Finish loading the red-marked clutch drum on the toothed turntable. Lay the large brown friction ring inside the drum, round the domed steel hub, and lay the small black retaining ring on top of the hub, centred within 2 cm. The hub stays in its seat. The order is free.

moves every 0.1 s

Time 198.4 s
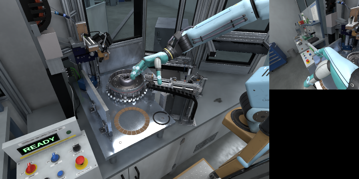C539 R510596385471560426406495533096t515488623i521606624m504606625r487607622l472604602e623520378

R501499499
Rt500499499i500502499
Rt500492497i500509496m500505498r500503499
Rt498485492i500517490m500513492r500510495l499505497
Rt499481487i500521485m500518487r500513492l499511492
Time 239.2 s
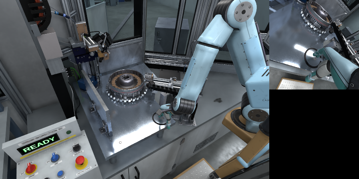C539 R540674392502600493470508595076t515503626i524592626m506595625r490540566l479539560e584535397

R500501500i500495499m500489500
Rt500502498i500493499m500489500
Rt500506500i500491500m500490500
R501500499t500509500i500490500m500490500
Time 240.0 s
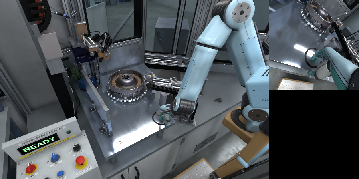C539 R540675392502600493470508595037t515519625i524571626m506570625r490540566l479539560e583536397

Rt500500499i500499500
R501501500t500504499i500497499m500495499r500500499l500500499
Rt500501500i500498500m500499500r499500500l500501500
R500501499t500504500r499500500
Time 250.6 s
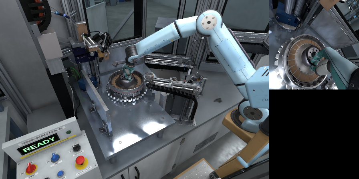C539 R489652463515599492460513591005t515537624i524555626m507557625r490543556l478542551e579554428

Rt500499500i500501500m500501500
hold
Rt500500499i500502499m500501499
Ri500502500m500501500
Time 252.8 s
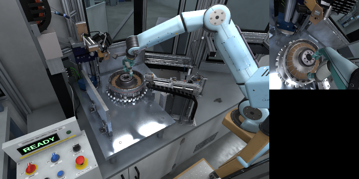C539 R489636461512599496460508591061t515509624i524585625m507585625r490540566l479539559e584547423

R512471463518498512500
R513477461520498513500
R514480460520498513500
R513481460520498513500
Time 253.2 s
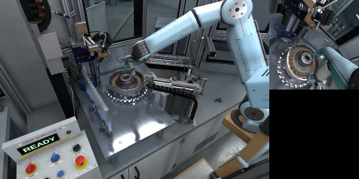C539 R492628450498598518458483589067t515506624i524588625m507587625r490540566l479539559e591535408

R513483462519498513500
R512484465518498512500
R510486469516499511500
R509488473513499509500
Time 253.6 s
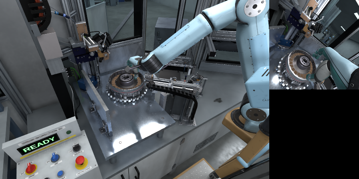C539 R496622439484591538461459582067t515506624i524588625m507587625r490540566l479539559e594530397

R507491478511499507500
R506492483508499506500
hold
R502497495
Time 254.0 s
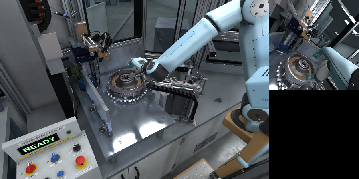C539 R497620433477585547463448577067t515506624i524588625m507587625r490540566l479539559e595529393

R501499498501500500500
hold
hold
hold
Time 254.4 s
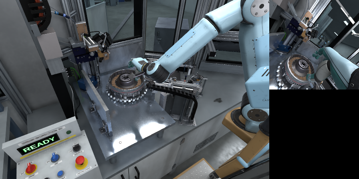C539 R497619433477585547463447577067t515506624i524588625m507587625r490540566l479539559e595529393

hold
hold
hold
hold
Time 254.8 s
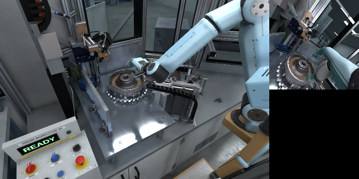C539 R497620433477585547463447577067t515506624i524588625m507587625r490540566l479539559e595529393

hold
hold
hold
hold
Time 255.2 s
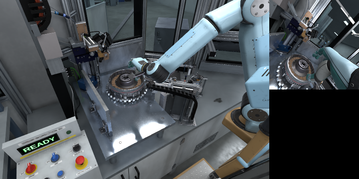C539 R497620433477585547463447577067t515506624i524588625m507587625r490540566l479539559e595529393

done
